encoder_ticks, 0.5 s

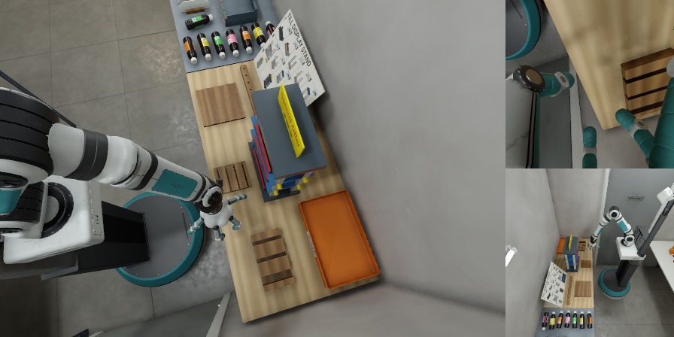R joints 8 34 125 -48 21 108, 485 -129 149, 7 -28 -96, 30 -91 28, 67, tips 0 -42 147, 112 -36 129, 24 34 147, -24 34 147, -112 -36 130. Torso joints 838. Base. Camera 536 -227 1026, 11 29 -95, 96 -27 3
2144,2438,3470,1504,2283,3281,67,0,-42,147,112,-36,129,24,34,147,-24,34,147,-112,-36,130,838,0,0,2048

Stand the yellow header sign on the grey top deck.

2154,2419,3490,1502,2284,3272,67,0,-42,147,113,-36,129,24,34,147,-24,34,147,-114,-37,128,838,0,0,2048
